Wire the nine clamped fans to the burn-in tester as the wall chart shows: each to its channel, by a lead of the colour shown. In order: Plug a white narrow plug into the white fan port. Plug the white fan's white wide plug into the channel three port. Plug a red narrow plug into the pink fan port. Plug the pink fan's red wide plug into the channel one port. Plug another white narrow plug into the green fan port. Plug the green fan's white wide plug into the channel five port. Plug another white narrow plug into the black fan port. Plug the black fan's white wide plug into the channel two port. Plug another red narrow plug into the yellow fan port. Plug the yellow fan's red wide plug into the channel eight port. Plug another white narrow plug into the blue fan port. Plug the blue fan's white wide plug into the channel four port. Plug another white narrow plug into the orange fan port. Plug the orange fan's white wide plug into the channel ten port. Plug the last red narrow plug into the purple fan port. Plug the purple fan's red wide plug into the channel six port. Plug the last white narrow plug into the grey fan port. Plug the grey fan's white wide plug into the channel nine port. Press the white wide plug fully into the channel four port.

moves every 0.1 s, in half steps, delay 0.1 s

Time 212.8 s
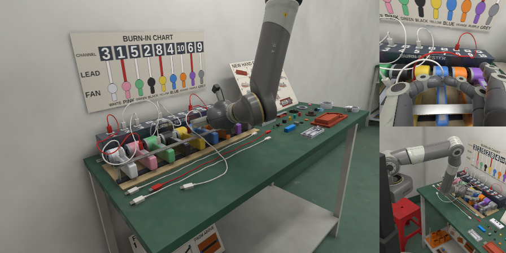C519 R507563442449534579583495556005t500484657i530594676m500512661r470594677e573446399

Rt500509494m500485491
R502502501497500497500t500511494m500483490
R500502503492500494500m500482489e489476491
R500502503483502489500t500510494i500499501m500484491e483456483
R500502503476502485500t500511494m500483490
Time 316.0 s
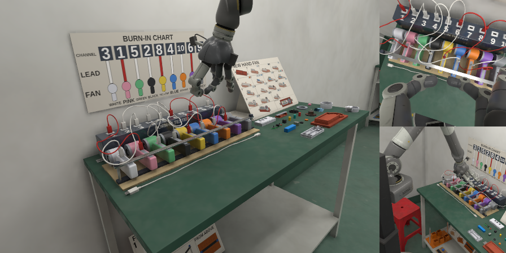C519 R510534421468592521561503579018t500477658i530625657m500519660r470625657e571390363

R564526499499472476500t500503499i500499500m500497499r500499501
R563528503499472476500t500502500i500502498m500502501r500502499
R560528504499472476500i500502499
R558528502499472476500
R561528502499474476500
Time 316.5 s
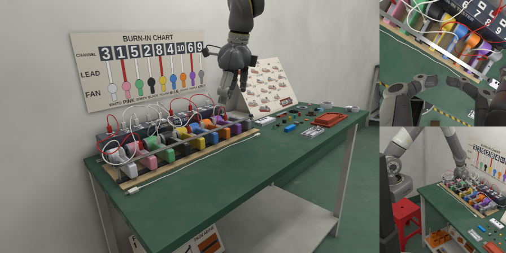C519 R528541421484597515537492592015t500479658i530625657m500518660r470625657e568392364

R560528504499474476500r500501499
R560528504499472476500
R561530502499472476500
R561530502499474476500
R558530502499474476500
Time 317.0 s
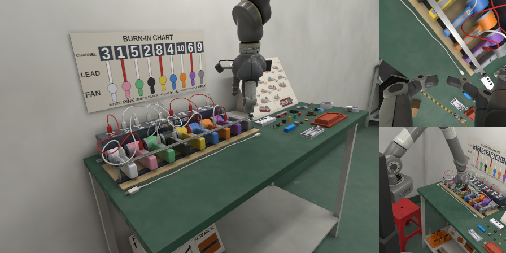C519 R546550421502599513509487599016t500479658i530625657m500518660r470623658e563396365

R556530502498474477500
R556536502497476479500
R553540503497476479500
R548546502496478481500
R544548501494482482500
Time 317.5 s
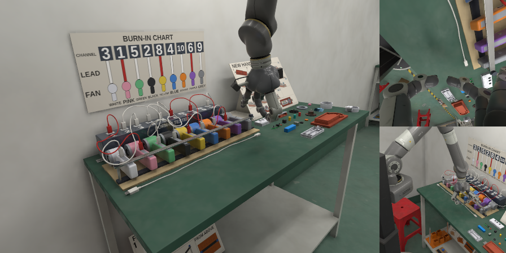C519 R562559422519597513482491598016t500479658i530625657m500518660r470623658e556404368

R543548499493484484500e481546523
R537546500492486485500
R528536500495490488500
R518522500496494492500
R506508500
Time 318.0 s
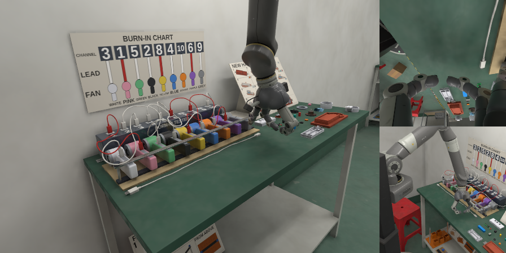C519 R573572422532594510467501594016t500479658i530625657m500518660r470623658e550417374

R501502498
hold
hold
R500506500
R501514498
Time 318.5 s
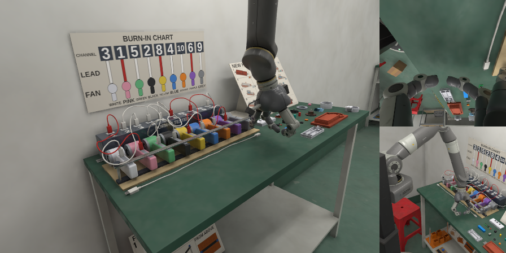C519 R574573422533594510466502594016t500479658i530625657m500518660r470623658e550418375

R500526497
R498532496
R500530497
R498522499
R502516494502500501500
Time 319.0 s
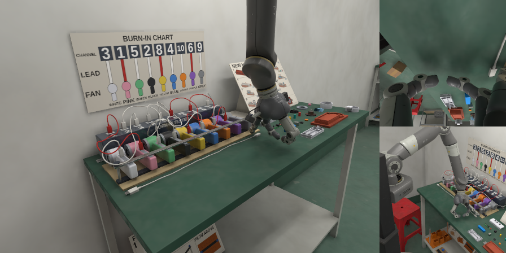C519 R574580421533594509466502594016t500479658i530625657m500518660r470623658e548424376

R509512489
R519508477i500499501
R527504465i500502498
R535500456
R537500453
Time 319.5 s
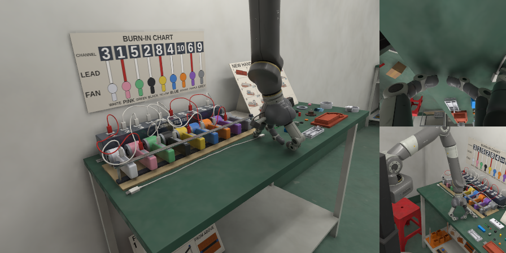C519 R577583416532594510466501594016t500479658i530626656m500518660r470623658e546425376

R537500453
R534500453
R536500454
R535500456i500498501
R523494470
